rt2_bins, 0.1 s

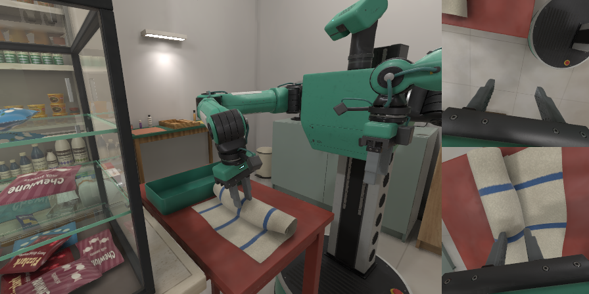R 575 -27 62, -22 1 -98, 97 4 -22, 29. L 368 198 151, 1 -1 -100, -100 -5 -1, 70. Camera 909 358 347, -55 -79 -26, -81 58 -3

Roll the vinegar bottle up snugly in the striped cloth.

0 134 128 127 128 128 128 188 128 128 128 128 128 128 93
